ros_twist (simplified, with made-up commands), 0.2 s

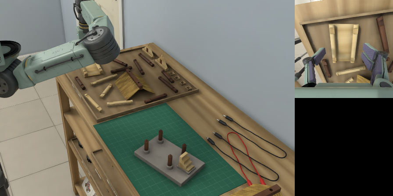R 584 178 57, 0 0 -100, 99 -12 0, 98. Base. Camera 159 -1139 779, 39 73 -56, 88 -47 1

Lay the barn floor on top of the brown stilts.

twist: {linear: {x: 0.002, y: 0.001, z: -0.082}, angular: {x: 0.00, y: 0.00, z: 0.00}}
gripper: {position: 0.098}
cmd_vel: {linear: {x: 0.000, y: 0.000}, angular: {z: 0.00}}
